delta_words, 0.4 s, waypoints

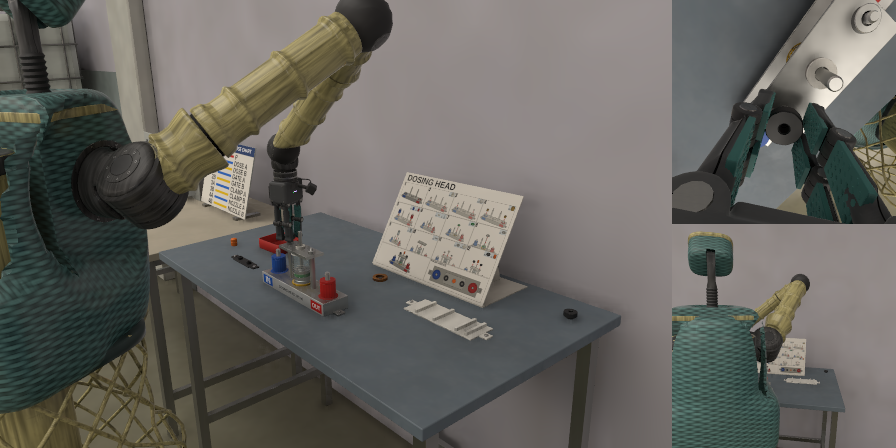R -147 500 1533, 0 100 0, -53 0 -85, 29. Base. Camera 668, -1 30 95, 100 4 0

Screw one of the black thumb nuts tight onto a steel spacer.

R right 1 up 2 ccw 1 open 15 B500500500
